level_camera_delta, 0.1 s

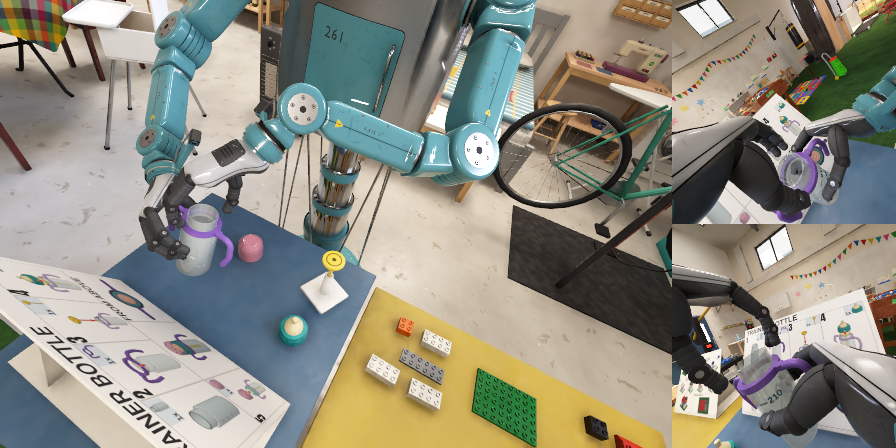R -162 446 356, 78 41 -48, -44 -19 -88, 51, tips 15 10 124, 21 76 125, 4 77 125. L -142 380 365, -22 97 -7, 76 22 61, 65, tips 16 -7 124, 21 -87 125, 4 -87 126. Base. Camera 613, 13 71 70, 98 -19 0

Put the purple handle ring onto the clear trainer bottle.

R500500500500500500485t502537491i500476494m500486496 L513469502501501498507t500504500i500497500m500497500 B500500500
